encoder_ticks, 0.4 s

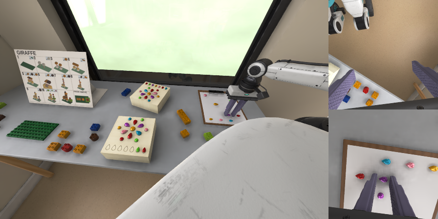R joints 79 114 -92 109 91 -77 38, 237 -579 19, 1 0 -100, 68 73 1, 28. L joints 132 61 -94 111 -58 113 -125, 344 290 299, 0 0 -100, 0 100 0, 128. Torso joints 237. Base. Head -37 46. Camera 134 -49 467, 55 -42 -72, -61 -80 0
2950,3344,1006,3285,3079,1169,2479,28,3550,2745,978,3305,1388,3331,627,128,237,0,0,2048,1624,2570

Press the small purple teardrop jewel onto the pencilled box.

2950,3344,1006,3285,3079,1168,2479,0,3550,2745,978,3305,1388,3331,627,128,237,0,0,2048,1625,2570
